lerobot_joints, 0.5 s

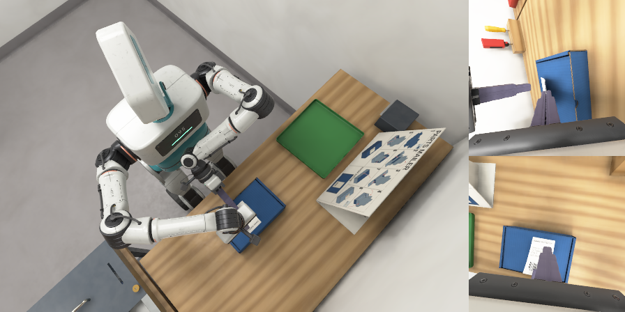R joints 120 20 -111 78 -59 78 54, 529 -72 148, 7 14 -99, -4 -99 -14, 0. L joints 118 -1 -107 119 -121 87 32, 455 -49 127, 81 -4 -59, -59 3 -81, 0. Torso joints 286. Base. Camera 655 -131 1212, -30 20 -93, 72 69 -8
{"right_j1.pos": 119.6, "right_j2.pos": 20.5, "right_j3.pos": -111.2, "right_j4.pos": 78.3, "right_j5.pos": -59.4, "right_j6.pos": 78.1, "right_j7.pos": 54.0, "right_grip.pos": 0, "left_j1.pos": 118.3, "left_j2.pos": -0.7, "left_j3.pos": -107.1, "left_j4.pos": 119.3, "left_j5.pos": -121.5, "left_j6.pos": 87.3, "left_j7.pos": 32.1, "left_grip.pos": 0, "t1.pos": 286.0, "forward.pos": 0.0, "left.pos": 0.0, "turn_left.pos": 0.0}

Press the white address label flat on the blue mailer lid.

{"right_j1.pos": 113.8, "right_j2.pos": 15.9, "right_j3.pos": -112.4, "right_j4.pos": 76.6, "right_j5.pos": -61.1, "right_j6.pos": 73.3, "right_j7.pos": 56.5, "right_grip.pos": 0, "left_j1.pos": 115.9, "left_j2.pos": -2.7, "left_j3.pos": -109.5, "left_j4.pos": 120.3, "left_j5.pos": -124.2, "left_j6.pos": 88.2, "left_j7.pos": 35.9, "left_grip.pos": 0, "t1.pos": 286.0, "forward.pos": 0.0, "left.pos": -0.1, "turn_left.pos": 0.0}
